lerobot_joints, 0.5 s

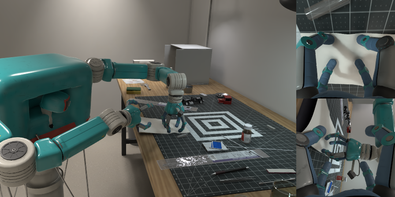R joints 75 19 -64 93 103 -22 11, 401 207 869, -9 98 -18, 70 19 69, 85, tips 0 -49 124, 49 0 123, 0 49 123, -50 0 123. L joints 66 71 -51 104 -93 96 -46, 474 345 776, -2 3 -100, -3 -100 -3, 53, tips 0 33 123, 33 0 122, 0 -34 123, -34 0 123. Torso joints 264. Camera 923 -551 1228, -52 80 -31, 83 55 3
{"right_j1.pos": 74.6, "right_j2.pos": 18.9, "right_j3.pos": -63.9, "right_j4.pos": 92.6, "right_j5.pos": 102.9, "right_j6.pos": -21.7, "right_j7.pos": 10.9, "right_grip.pos": 67, "right_thumb_x.pos": 0.0, "right_thumb_y.pos": -49.0, "right_thumb_z.pos": 123.6, "right_index_x.pos": 49.2, "right_index_y.pos": 0.0, "right_index_z.pos": 123.1, "right_middle_x.pos": 0.0, "right_middle_y.pos": 49.0, "right_middle_z.pos": 123.1, "right_ring_x.pos": -49.7, "right_ring_y.pos": 0.0, "right_ring_z.pos": 123.3, "left_j1.pos": 65.7, "left_j2.pos": 70.7, "left_j3.pos": -51.1, "left_j4.pos": 103.6, "left_j5.pos": -93.0, "left_j6.pos": 96.2, "left_j7.pos": -45.6, "left_grip.pos": 42, "left_thumb_x.pos": 0.0, "left_thumb_y.pos": 33.0, "left_thumb_z.pos": 122.7, "left_index_x.pos": 33.4, "left_index_y.pos": 0.0, "left_index_z.pos": 122.5, "left_middle_x.pos": 0.0, "left_middle_y.pos": -33.7, "left_middle_z.pos": 122.7, "left_ring_x.pos": -34.0, "left_ring_y.pos": 0.0, "left_ring_z.pos": 122.8, "t1.pos": 264.4}

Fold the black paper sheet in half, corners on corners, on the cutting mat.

{"right_j1.pos": 71.4, "right_j2.pos": 34.3, "right_j3.pos": -55.7, "right_j4.pos": 105.4, "right_j5.pos": 109.9, "right_j6.pos": -28.8, "right_j7.pos": 10.1, "right_grip.pos": 68, "right_thumb_x.pos": 0.0, "right_thumb_y.pos": -49.1, "right_thumb_z.pos": 123.6, "right_index_x.pos": 49.2, "right_index_y.pos": 0.0, "right_index_z.pos": 122.4, "right_middle_x.pos": 0.0, "right_middle_y.pos": 49.2, "right_middle_z.pos": 122.4, "right_ring_x.pos": -49.1, "right_ring_y.pos": 0.0, "right_ring_z.pos": 123.2, "left_j1.pos": 65.4, "left_j2.pos": 69.7, "left_j3.pos": -52.2, "left_j4.pos": 102.6, "left_j5.pos": -93.7, "left_j6.pos": 96.4, "left_j7.pos": -45.7, "left_grip.pos": 46, "left_thumb_x.pos": 0.0, "left_thumb_y.pos": 37.1, "left_thumb_z.pos": 124.6, "left_index_x.pos": 35.9, "left_index_y.pos": 0.0, "left_index_z.pos": 125.0, "left_middle_x.pos": 0.0, "left_middle_y.pos": -34.4, "left_middle_z.pos": 122.6, "left_ring_x.pos": -34.3, "left_ring_y.pos": 0.0, "left_ring_z.pos": 122.9, "t1.pos": 263.7}
